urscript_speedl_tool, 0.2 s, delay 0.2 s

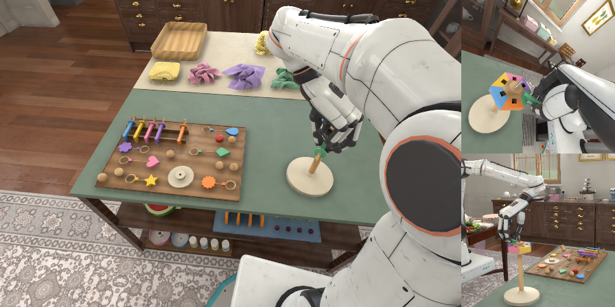R 256 461 399, 4 99 -10, 84 -9 -54, 6, tips 22 53 176, 33 80 178, 9 80 177, -14 61 79, -31 60 72. Base. Camera 1513, 0 79 62, 100 0 0

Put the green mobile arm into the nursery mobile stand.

speedl(in_tool([0.002, 0.000, 0.001, 0.00, 0.00, 0.00]), a=5)
rq_move(234)
set_thumb([-0.001, -0.008, 0.002])
set_index([0.000, 0.011, 0.001])
set_middle([-0.001, 0.011, 0.002])
set_ring([0.000, 0.000, 0.000])
set_little([0.000, 0.000, 0.000])
set_base([0.000, 0.000, 0.00])
